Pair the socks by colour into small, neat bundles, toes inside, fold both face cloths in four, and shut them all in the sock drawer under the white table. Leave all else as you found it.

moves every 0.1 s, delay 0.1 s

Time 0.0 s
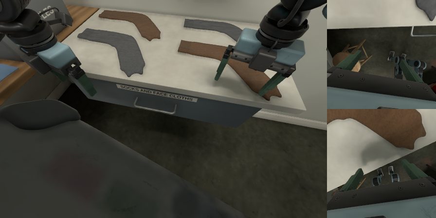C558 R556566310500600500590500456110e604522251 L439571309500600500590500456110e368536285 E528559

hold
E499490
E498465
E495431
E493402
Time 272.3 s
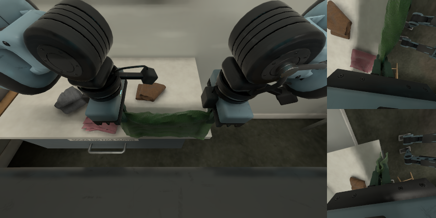C557 R535578289500600505503505400006e611533290 L476579287499600505503505400006e400532287 E500558

R500522509494500500500 L500522509494500499500
R500520515494500500500 L499520515494500500500
R500519518493500500500 L500518518493500500500
R500517519493499500500 L500517519493500500500
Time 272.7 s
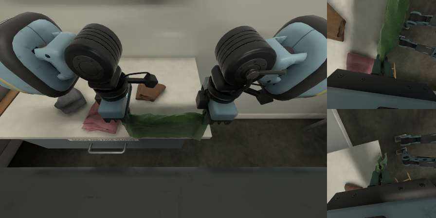C557 R535587293500600495503495400006e611540290 L476588292500600495503495400006e399539287 E500558

R500515520493500500500 L500515520493500500500
R500514520493500500500 L500514520493500500500
R500515520493500500500 L500514520492500499500
R500516519492500500500 L500516519492500499500
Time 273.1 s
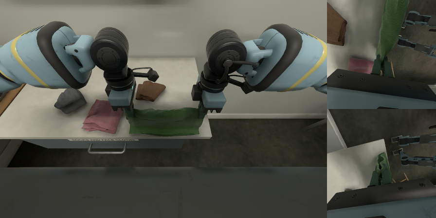C557 R535594302500599484503484401006e609545291 L476595301500599484503484401006e401544287 E500558

R499516519491500500500 L500516519492500500500e509507504
R500517518490500500500 L499517518491500500500e512507505
R500517518490500500500 L500517518490500500500e514509505
R500518518490500500500 L500517518490500500500
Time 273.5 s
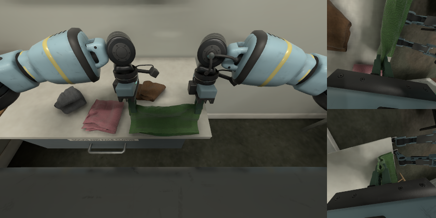C557 R534601310501596471503471404006e604549293 L475602309501596471503471404006e405548289 E500558

R499518518489500500500 L500517518489500500500
R499517518489500500500 L500517517488500499500
R500515516489500500500 L500516515489500499500
R500513512490500499500 L500513513491500500500
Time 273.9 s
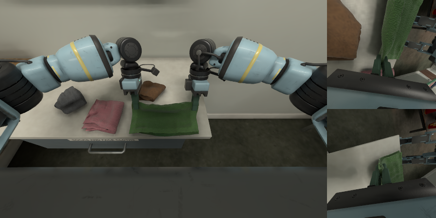C557 R534609318501590455503455411006e596554296 L475610316502589455503455411006e413553292 E500558

R500510508493500500500 L500510510493500500500
R500507506496500500500 L500506506496500500500
L500503502498500500500
hold
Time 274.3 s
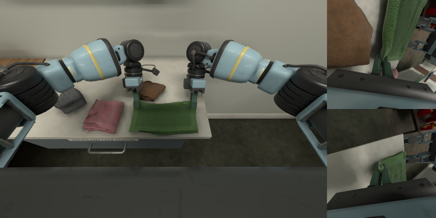C557 R534613322501585447502447415006e588557298 L475613320502585447503447415006e421556294 E500558

L500500500
hold
hold
hold
R500499499500500500510 L500499499500500500508
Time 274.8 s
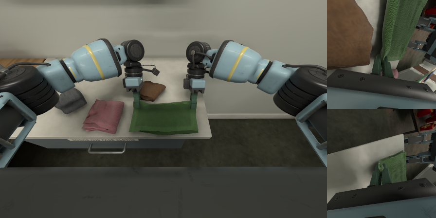C557 R534613322501585447502447415006e588557298 L475614320502585447503447415006e421557294 E500558

R500498497500500500517 L500498497500500500516
R500497496 L500497496
R500497497 L500497497
R500497499 L500496499
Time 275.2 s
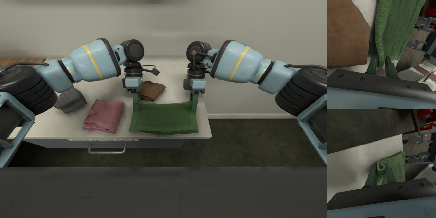C557 R534612321501585447502447415023e589557298 L475613319502585447503447415022e420557294 E500558

R500495502 L500495502
R500493504500499500500e497491503 L500493505501499500500
R500490506501497500500e496488504 L500490507502498500500
R500485510503496500500e496485504 L499485510504497500500
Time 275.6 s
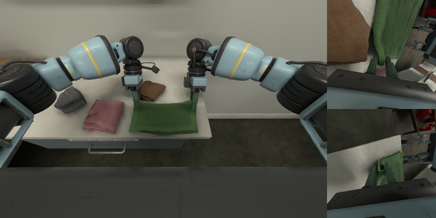C557 R534609322502585448503448415023e589555298 L475610320502585448503448415022e420555294 E500558

R500481512505495500503e496481504 L500482511505495501503
R500483509506492502500e499483503 L501484507506491501500
R499488504506488504500 L502490502507488501500
R499492501506487505500 L503494496508486501500e480494495
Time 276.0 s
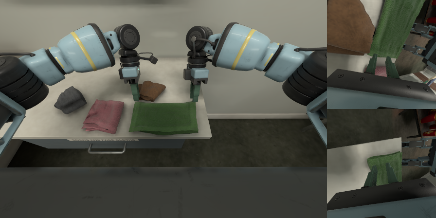C557 R534602326505589454513454412026e587548299 L475603324506589455513455412025e418551294 E500558

R498492500506486506504 L506494493509485500504e479494494
R497494499505485506500 L508496489508484500500e481496494
R496495498505485506500 L511497488508484501500
R496495499506485506500 L512498487508484501500
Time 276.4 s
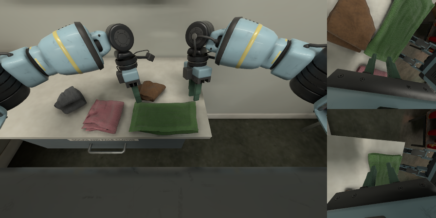C557 R533599325506593463536463414030e590545299 L478601320514594469534466412029e409549291 E500558

R495495499506486506504 L514498486508484500504
R494496499506486506500 L514498485508484501500
R494498498505485506500 L515499485508484501500
R495499499505485506500 L515499487508485501500
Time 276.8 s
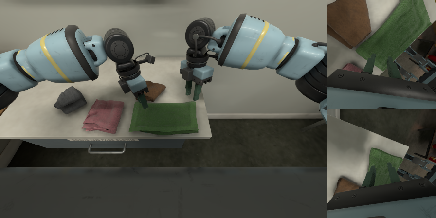C557 R530597325505596473557475422034e592544298 L484600314518597485554478419033e405548289 E500558

R495499499505486506503 L516499488508484501504
R495499499504486506500 L516500489507484501500
R495500499503486506500 L515501490507484502500
R495501500501486506500 L515501491506484503500e514494507
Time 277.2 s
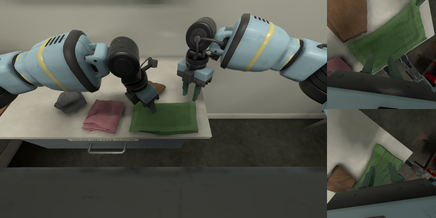C557 R528597324501598479575486435037e594544298 L491600309518598501572487432037e405547290 E500558

R494502500500485506503 L517501492505483503500
R494504499500485505500 L517502492505483503500
R494504499500486505500 L518503492505483503503
R494505499500486505500 L519505492505483503500
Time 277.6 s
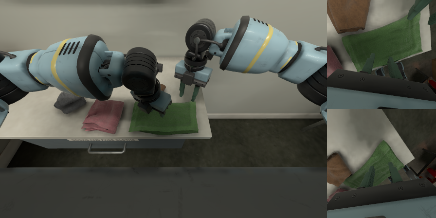C557 R526598324498598480588493454040e594546298 L499600305512598513587496452038e413545293 E500558

R494506500500485506500 L519505493505483504500
R493507500500485506500 L520505493505483504500
R493508500500486505503 L521506493505483503503
R493509500500486505500 L521507493505484503500
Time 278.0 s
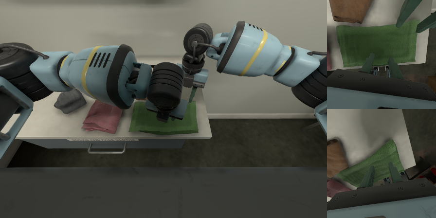C557 R523601324494597478597500474040e593549298 L507602302502597522597504475043e427545297 E500558

R494509500500486505500 L521507494506484503500
R494509499500487505500 L519507495505485503500
R494508499500489504500 L517506496504487502500
R496506500500492503500 L512504497503491502500
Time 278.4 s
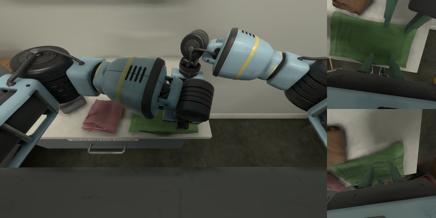C557 R520604323492597476600507494043e591552298 L516606300492595529600509499043e443548298 E500558

R497504500500495502500 L508503498502494501500
R499502500500498501500 L504501499
hold
L500500500
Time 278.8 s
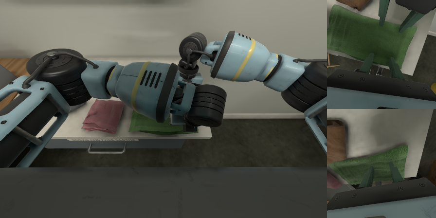C557 R519606323491597476600510501043e590553298 L519606300488595530599510507043e449549298 E500558

R500500500
hold
B500495500
B501487500
B501479501
B501474501
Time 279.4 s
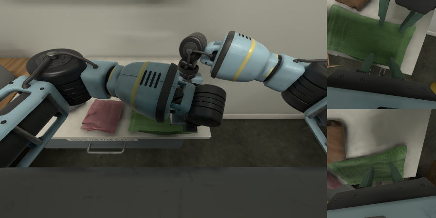C557 R520606323491597476600509501043e591553298 L519606300489595530599510506043e450549298 E500558

B501473501
B501477501
B500484501
L499500500 B500493500
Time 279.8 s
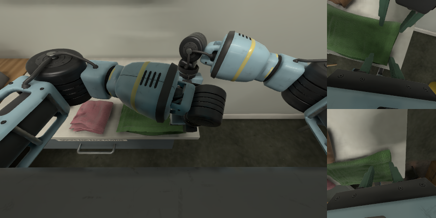C557 R519606323491597476600510501043e590553298 L519607300488595530599510506043e449549298 E500558

hold
hold
hold
hold
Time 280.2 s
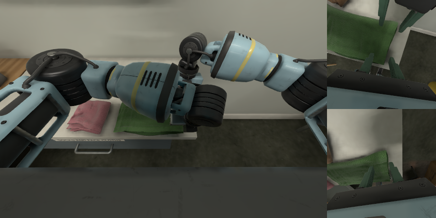C557 R519606323491597476600510501043e591553298 L519607300489595530599510506043e450549298 E500558

hold
hold
hold
R501501500 L500501500
R501503500 L500503500
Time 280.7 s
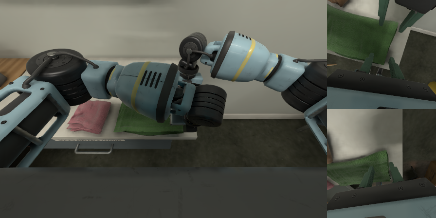C557 R519606323491597476600510501043e591553298 L519607299489595530599510506043e450549298 E500558

R502506500 L501506499
R503508501 L501508499
R504509501 L501510499
R504510500 L501510499
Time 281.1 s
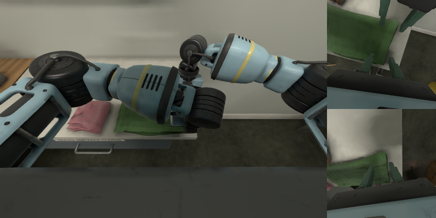C557 R520608324491597476600510501043e591554297 L519609299489595530599510506043e450550297 E500558

R503510500 L501510499
R503508501 L501509499
R502505501 L500506499
R501503500 L500504500
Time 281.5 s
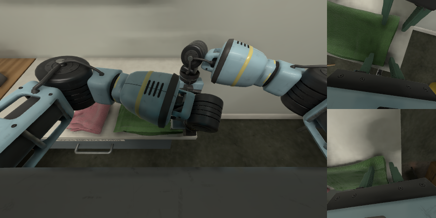C557 R522612324491597476600510501043e592556297 L520613299489595530599510506043e450553297 E500558

R501502500 L500502500
hold
hold
hold
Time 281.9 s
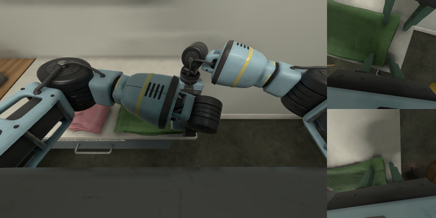C557 R522613324491597476600510501043e592556297 L520614299489595530599510506043e450553297 E500558

R500501500 L500501500
R499502499 L500502501
R499504499 L500503501
R499504499 L500503501
R500504499 L499503501
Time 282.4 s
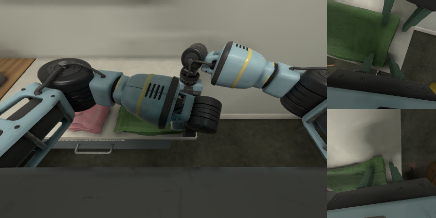C557 R522614324491597476600510501043e592557297 L520615299489595530599510506043e450554297 E500558

R500504499 L499503501
R500504499 L499504501
R500504499 L500504501
R499504499500501500494 L499503501500500500494
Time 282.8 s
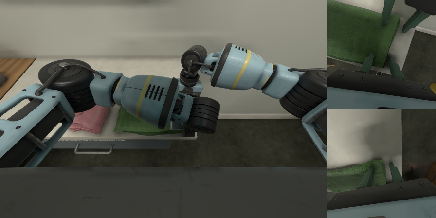C557 R522615324490597476600510501043e592558296 L520616299489595530599510506043e450554297 E500558

R497504499499501501500 L498503501
R497503499499500501491 L497503501500500501493
R497503499500500501500 L496503500
R497504499500500502492 L496503500500499502491
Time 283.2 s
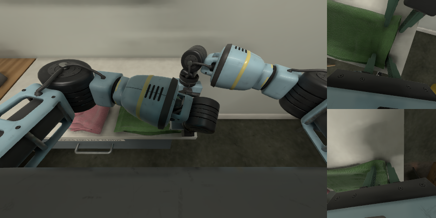C557 R521615323489596476599512500030e592558296 L519616300488594531599511506031e450554297 E500558

R496503499499500502500 L495503500500499503500
R497503500499501502493 L496503500499499503494
R497503500500501503500 L496503500499499503500
R497504500500501504493 L496503500500499504492
